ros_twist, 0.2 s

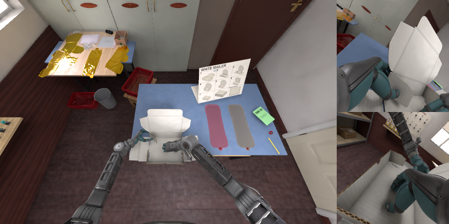R 330 -18 797, 0 -1 -100, 1 100 -1, 42, tips 15 19 124, 22 77 124, 4 75 124, -13 79 122. L 431 123 821, 0 -95 -32, -100 0 -1, 31, tips 15 -23 124, 21 -74 125, 4 -63 125, -13 -63 122. Base. Head 0 64. Camera 223 0 1639, 44 0 -90, 0 -100 0

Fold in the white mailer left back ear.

right_twist: {linear: {x: 0.000, y: 0.000, z: 0.000}, angular: {x: 0.00, y: 0.00, z: 0.00}}
right_gripper: {position: 0.047}
right_thumb: {thumb_x: 0.000, thumb_y: 0.000, thumb_z: 0.000}
right_index: {index_x: 0.000, index_y: 0.000, index_z: 0.000}
right_middle: {middle_x: 0.000, middle_y: 0.000, middle_z: 0.000}
right_ring: {ring_x: 0.000, ring_y: 0.000, ring_z: 0.000}
left_twist: {linear: {x: 0.010, y: -0.025, z: 0.000}, angular: {x: 0.00, y: 0.00, z: 0.00}}
left_gripper: {position: 0.022}
left_thumb: {thumb_x: 0.002, thumb_y: -0.044, thumb_z: -0.005}
left_index: {index_x: 0.000, index_y: 0.019, index_z: 0.000}
left_middle: {middle_x: 0.000, middle_y: -0.009, middle_z: -0.005}
left_ring: {ring_x: 0.000, ring_y: -0.021, ring_z: 0.000}
cmd_vel: {linear: {x: 0.000, y: 0.000}, angular: {z: 0.00}}
head: {pan: 0.00, tilt: 0.00}
